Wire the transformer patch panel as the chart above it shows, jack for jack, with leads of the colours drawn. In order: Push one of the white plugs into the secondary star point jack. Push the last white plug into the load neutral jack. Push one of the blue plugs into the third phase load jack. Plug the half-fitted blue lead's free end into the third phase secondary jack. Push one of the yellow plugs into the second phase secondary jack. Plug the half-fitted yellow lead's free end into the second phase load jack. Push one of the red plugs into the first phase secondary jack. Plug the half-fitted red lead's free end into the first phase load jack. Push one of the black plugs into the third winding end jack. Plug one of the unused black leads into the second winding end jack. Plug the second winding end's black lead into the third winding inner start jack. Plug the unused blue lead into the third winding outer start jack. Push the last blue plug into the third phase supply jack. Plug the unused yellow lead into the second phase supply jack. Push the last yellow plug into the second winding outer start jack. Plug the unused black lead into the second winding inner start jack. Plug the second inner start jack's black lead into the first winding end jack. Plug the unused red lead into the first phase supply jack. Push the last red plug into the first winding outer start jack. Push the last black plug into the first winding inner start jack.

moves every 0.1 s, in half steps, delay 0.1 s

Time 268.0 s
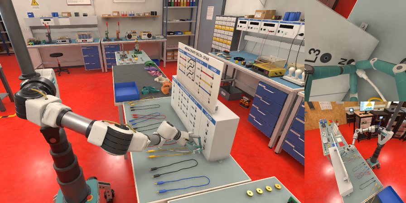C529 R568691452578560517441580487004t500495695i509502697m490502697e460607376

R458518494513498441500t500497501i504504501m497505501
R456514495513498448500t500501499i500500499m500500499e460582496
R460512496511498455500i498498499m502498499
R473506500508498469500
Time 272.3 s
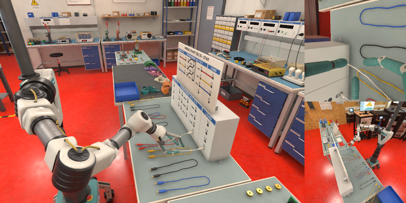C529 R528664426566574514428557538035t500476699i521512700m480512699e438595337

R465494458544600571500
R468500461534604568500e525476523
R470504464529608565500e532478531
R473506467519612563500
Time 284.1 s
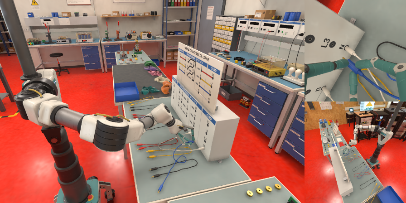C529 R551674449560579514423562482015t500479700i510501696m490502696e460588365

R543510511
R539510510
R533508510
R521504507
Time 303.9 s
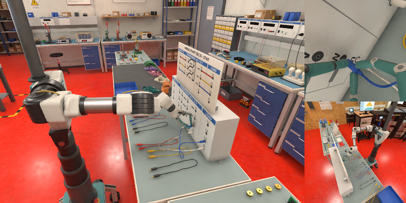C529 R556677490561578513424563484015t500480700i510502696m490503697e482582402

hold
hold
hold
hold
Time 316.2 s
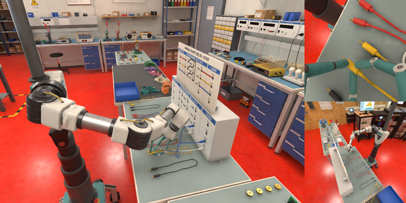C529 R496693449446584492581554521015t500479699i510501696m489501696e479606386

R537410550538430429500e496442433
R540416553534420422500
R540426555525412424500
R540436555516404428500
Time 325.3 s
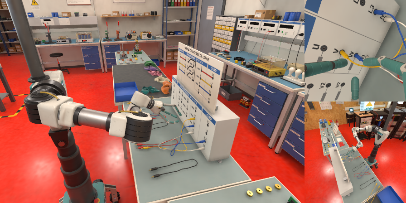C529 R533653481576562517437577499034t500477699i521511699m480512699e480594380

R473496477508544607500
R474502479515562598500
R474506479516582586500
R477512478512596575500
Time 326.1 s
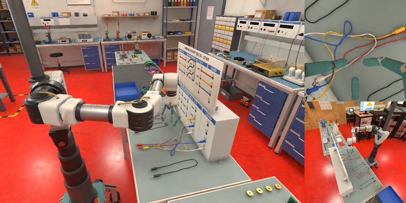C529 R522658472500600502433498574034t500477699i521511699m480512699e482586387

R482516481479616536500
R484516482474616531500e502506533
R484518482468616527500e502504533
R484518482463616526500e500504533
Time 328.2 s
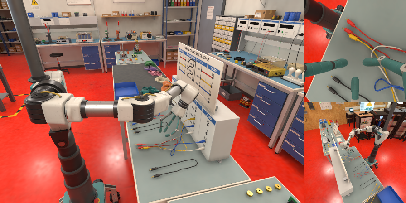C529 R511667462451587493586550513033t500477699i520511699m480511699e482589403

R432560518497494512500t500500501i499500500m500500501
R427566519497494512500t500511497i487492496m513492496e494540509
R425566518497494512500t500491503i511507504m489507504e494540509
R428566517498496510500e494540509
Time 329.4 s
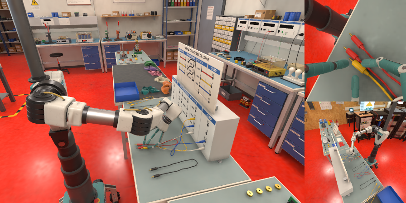C529 R484696467440579486577562517027t500480699i517510700m483510699e480606405

R496524501
R498514501
hold
hold
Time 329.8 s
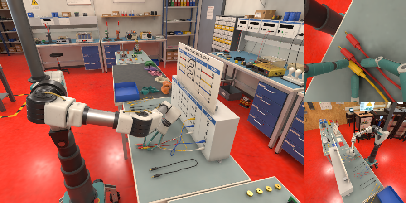C529 R484700467440579487577562517026t500480699i517508699m483509699e479609406

Rm499502501
Ri501504501
Ri501505501m499503502
Ri487497501m513496502
Ri485498502m513497503
Ri485499502m515498502
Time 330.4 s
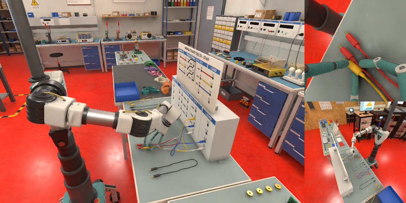C529 R484700467440579487577561517019t500480699i513505700m487505701e479609406

Ri482499498m518500498
Ri481501494m520503493
Ri484505493m516509494
Ri488510494m511515494
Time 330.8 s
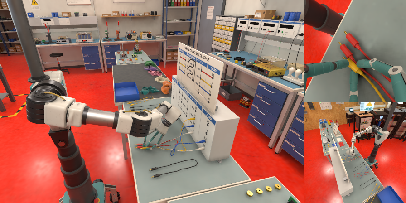C529 R484700467440579487577561517016t500480699i511504702m488503703e479609406

Ri489512494m511517494
Ri488510494m512516494
Ri487506494m515511494
Ri485501496m517505496
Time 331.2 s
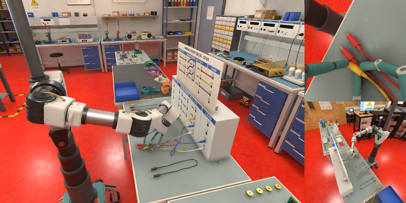C529 R483700467440579486577562517022t500480699i511511698m488511698e479609406

Ri483496498m519499499
R498504501i486494501m514498503
Ri487493501m512495502
Ri484492499m513494501
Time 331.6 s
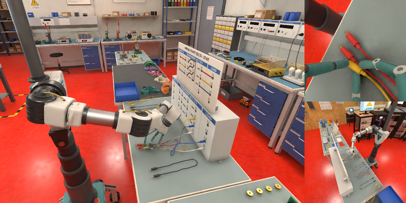C529 R484700467440579487577561517018t500480699i512506701m490507701e479609406

Ri481492494m516493496
Ri477492490m522492490
Ri478494491m522495490
Rm522498491
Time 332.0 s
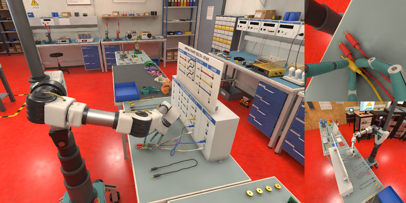C529 R484701467440579487577561517015t500480699i511500702m489498702e479609406

Ri479496492m520502493
hold
Ri479495492m520502494
Rm520502494
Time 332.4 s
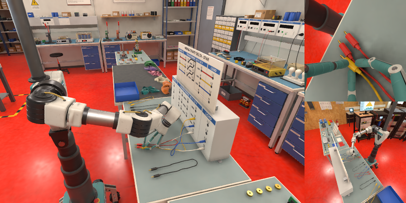C529 R484701467440579487577561517015t500480699i511500702m490498701e479609406

hold
hold
hold
Ri485498493m516499492
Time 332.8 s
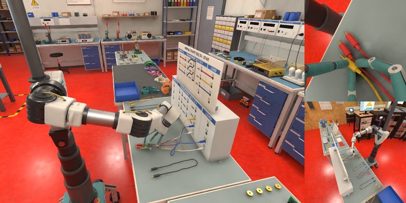C529 R484701467440579487577561517015t500480699i511500702m490498701e479609406

Ri481496491m520496491
Rm519497492
Ri480494492m517499494
hold
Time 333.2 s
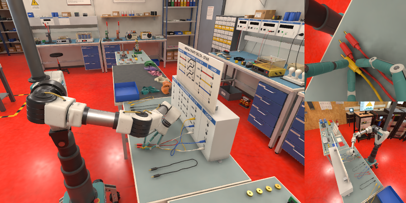C529 R484701467440579487577562517015t500479699i512500701m491497699e479609406

Rt500501500m516500495
hold
hold
hold
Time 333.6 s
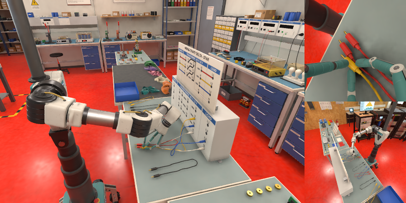C529 R484701467440579487577562517015t500480699i512500701m491497699e479609406

hold
R498486501
R498472501
R498454501
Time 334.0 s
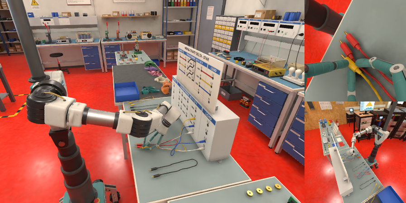C529 R484700467440579486577562517015t500480699i512500701m491497699e479609406

R498444500e509468490
R498454500
R498472500
hold
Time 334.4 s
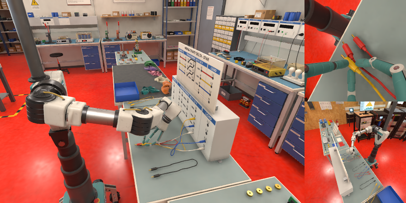C529 R484693467440579487577561517015t500480699i512500701m491497699e480605404

hold
hold
R500478502t500504500i504509499m493511501
R501454502t500498501i510513499m486516501
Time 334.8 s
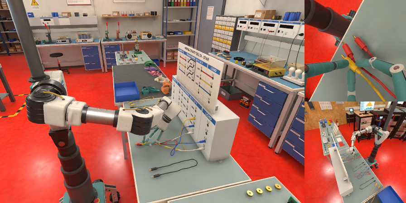C529 R484692467440579487577562517015t500480699i512501701m490497699e480604403

R514426503501500496500t500495500i512514498m486517500
R529406507502500492500t500495500i507506500m493508500
R559398513503500486500i501499500m501500500
R581400516502500482500i498497501e508438527
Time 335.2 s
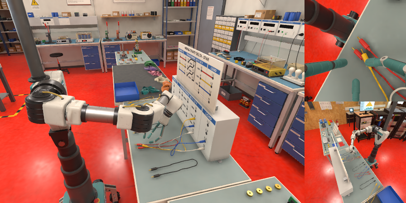C529 R487681468442580487579559518039t500476700i522515699m477515699e481599402

R586414517502500482500
R573432514502500484500i499499500m501499500
R547456512
R521476505501500494500
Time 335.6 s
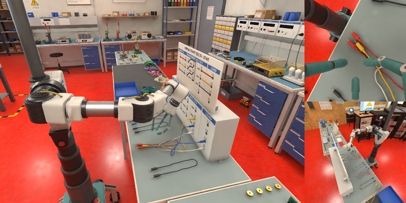C529 R501668470450586489584552518035t500476700i520512700m480512699e482590406

R505490503
hold
hold
R482520500500506502500t500503500i498499500m502498500
R466542498500514506500t500505498i494496498m506496498
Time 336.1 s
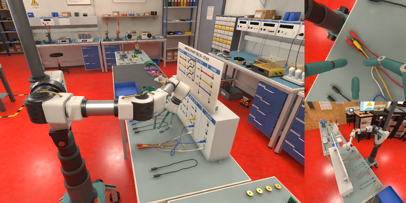C529 R503666471451587489585550519034t500476700i520512699m480512699e482588407

R449564498500522510500t500518494i478487492m521487492
R441576496499526514500t500503499i496498499m503498499e496546466
R437582497499526514500t500494503i507504503m493504503
R439582497499524514500
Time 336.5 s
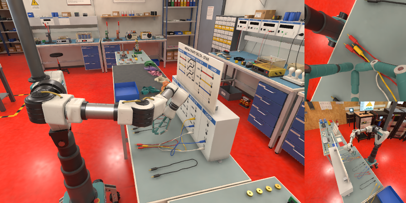C529 R496675470446584494583554510004t500489696i506503695m493503695e482594402

R443578498499520512500
R449574500500518510500
R459566500
R469560500
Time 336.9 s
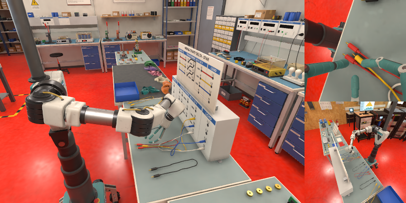C529 R487688470440580500580560500027t500480700i517510699m483510699e481602398

R479550501500502502500
R485542502
R491534502
R496526501e496510509
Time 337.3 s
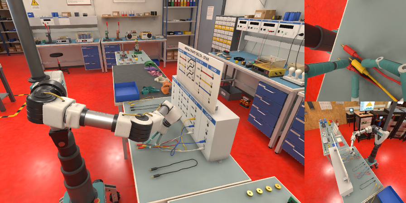C529 R483697470438579502579562497027t500480700i517510699m483510699e479608397

R496516499
Ri501502501
Ri502504502
Ri502505502m500502501
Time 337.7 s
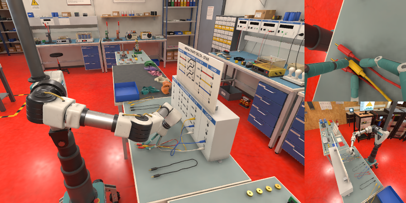C529 R483700470438579502579562498026t500480700i516506698m483509699e479609398

Ri502506502
Ri502507502m500503501
Ri503508503m499503501
Ri503509503m499504501
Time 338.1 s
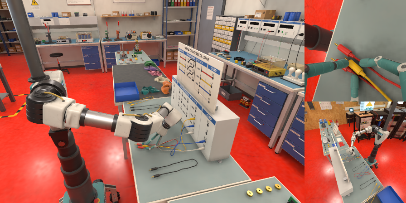C529 R483700470438579502579562498025t500480700i516506698m483508699e479609398

Rt500496500i507511503m495506501
Rt500490500i514516502m489510501
R494504500t500487500i520520502m483513501
Ri522521502m482514501
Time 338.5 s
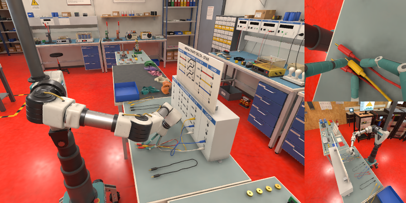C529 R482700470438579502579562498031t500474700i517508698m481510699e479609398

R496504501i522521502m483514501
Ri520520503m486513502
R496506499i518520503m489512502
Ri517519503
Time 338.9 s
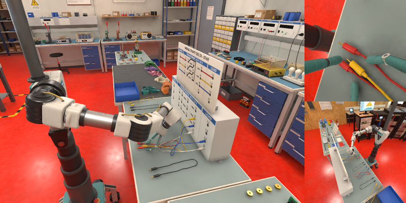C529 R482699471438579502579562498055t500465700i528514698m469516698e479608398

R496508499i517519503
R496508501i516519503
R494508500i516519503m493510502
Ri516519503m494509502
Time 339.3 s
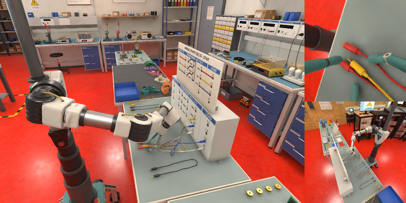C529 R482699470438579502579562498058t500465700i530516698m467518699e479608398

R494506500i516519503
R496500501m495508502
R496494501m496507502
hold
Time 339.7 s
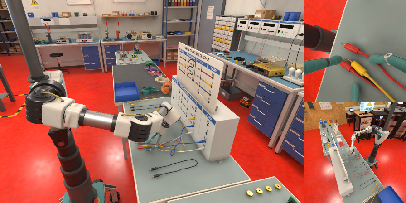C529 R481698470439579502579561498061t500465700i531518699m466521700e479608397

Ri512516501m499503501
Ri510513501m500501500
Ri508512501m501499500
Ri507511501m502497500
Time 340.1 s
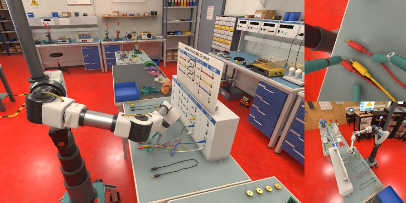C529 R481697470438579502579562498067t500465700i536522701m465524701e479607397

Rt500502500i506508500m500497499
Rt500508500i495498500m505494499
R500504500t500512500i490493499m510493499
Rt500511500i489493500m511493500
Ri489493500m511493500
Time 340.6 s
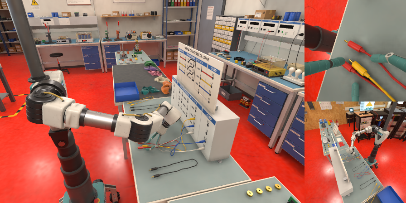C529 R482698471438579502579562498052t500474700i531518700m471517700e479607397

R500500500i495497500m505497500
Ri495497500m504497500
R502502500i496498500
R500504500
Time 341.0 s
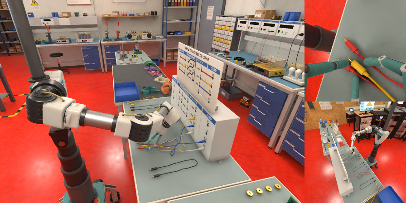C529 R482698470438579502579562498032t500480700i521512700m480511700e479608397

R500506500
R498508500
R498510500
R496512499i499501500
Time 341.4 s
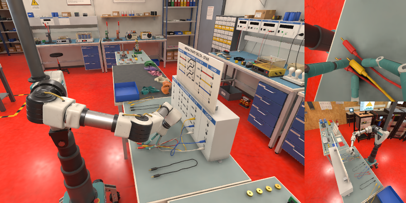C529 R482699470438579502579562498028t500480700i518509700m482510700e479608398

R496510499
hold
Ri500505501m500502500
Ri500506501
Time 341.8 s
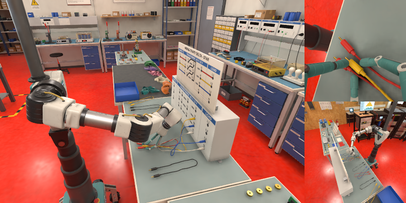C529 R483700470438579502579562498026t500480700i517506699m482508700e479609398

Ri500507501m501503500
Ri500508502
Rt500496500i504511502m497506500
Rt500490500i510515502m491510500
R494504499t500486500i517519502m484513500
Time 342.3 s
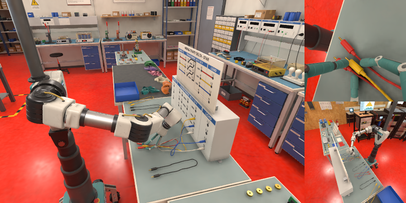C529 R482700470438579502579562498027t500479700i517507698m482509699e479609398

Ri519520502m483513501
R496504501i520520503m484513502
R496506501i519520503m487512502
R496506501i518520503
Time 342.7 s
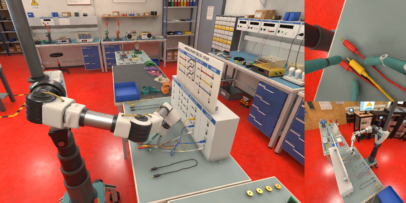C529 R482699470438579502579562498051t500465700i525513697m471515697e479609398

Ri518519503m490511503
R496508499i517519503
R496508499i517519503
R494508499i516519503m493509503
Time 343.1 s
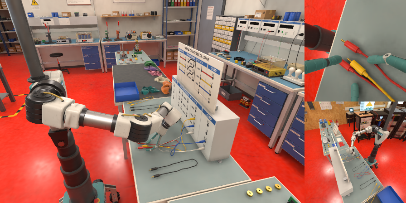C529 R482699470438579502579562498058t500465700i529516698m468518699e479608397

R494508500
R494506500m494508502
R494500500m495508502
R496496501
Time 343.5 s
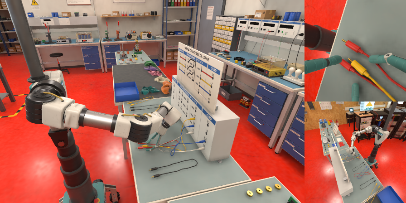C529 R482698470439579502579561498060t500465700i531518699m468519700e479608397

Ri514517502m496506501
R498500501i511515502m497503501
Ri509513502m499501500
Ri508511502m500499500
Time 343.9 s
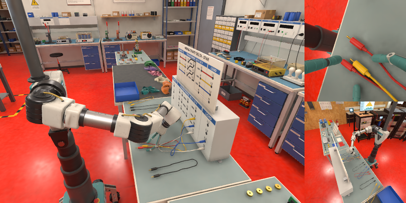C529 R481697470438579502579562498067t500465700i535522700m465524701e479608396

Ri506510501m502498499
Rt500502500i505507500m501497499
Rt500508500i495497500m506494499
R500504502t500513500i489493499m510492499
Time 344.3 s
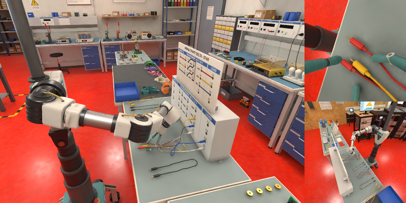C529 R481697470438579502579562498064t500466700i535521700m466521700e479608396

Rt500511499i489493499m511493499
R500502500t500506500i489493500m511494500
Rt500504499i496497499m504498499
R500500500t500518495i479488493m520488493
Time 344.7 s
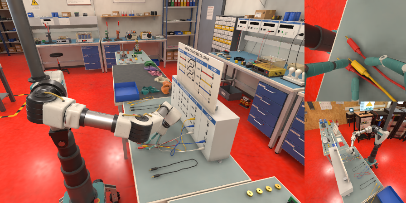C529 R482698470438579502579562498034t500479699i522513700m480512700e479608397

R500502500t500499500i497498500m502498500
R500504500t500494502i502501502
R500506502i507504503
R500508502
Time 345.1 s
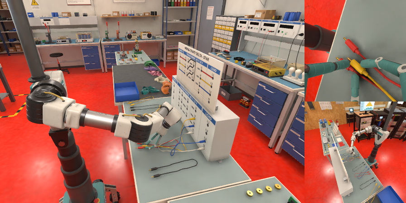C529 R482699470438579502579562498026t500481699i517509699m484509699e479608397

R498510501t500499500
R498510501
hold
R496506499i501503501
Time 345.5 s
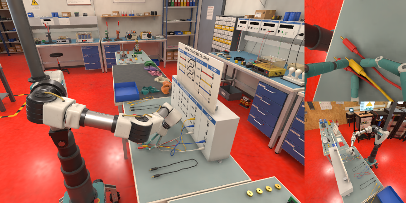C529 R483700470438579502579562498026t500480699i517508698m482509699e479609398

Rm500502501
Ri501504502m500503501
Ri501505502
Ri501506502m500504501
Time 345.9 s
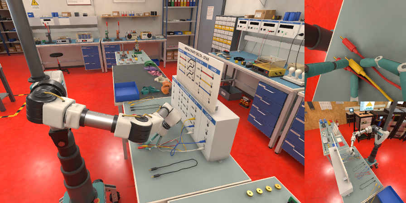C529 R483700470438579502579562498026t500479699i517507699m483508699e479609398

hold
Ri492498501m510497501
Rm516495501
Rm515496501
Ri491502499m518497498
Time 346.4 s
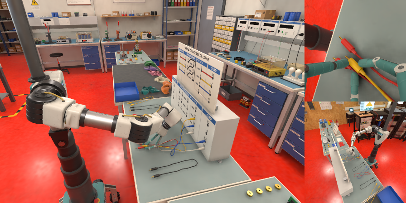C529 R483700470438579502579562498019t500479699i514504700m488505701e479609398

Ri486504498m517500495
Ri481505497m515503493
Ri476506495m509509495
R496504501i473507493m506512495
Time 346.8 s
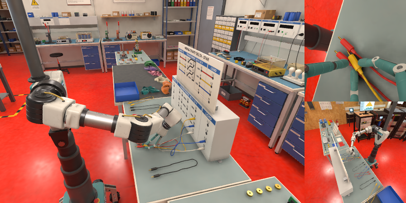C529 R483700470438579502579562498018t500479699i514504700m491504702e479609398

Ri471507492m508511495
Ri472506491m513508494
Ri476504491m520504494
Ri482503493m525500496
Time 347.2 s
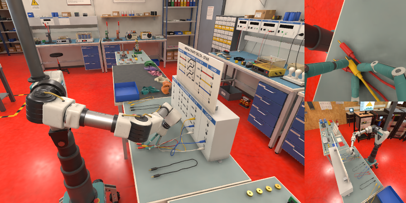C529 R482700471438579502579562498020t500479699i505507699m483510698e479609398

Ri486502494m522502499
Ri489501496m519503501
Ri491499497m520503500
Ri491496498m518503499
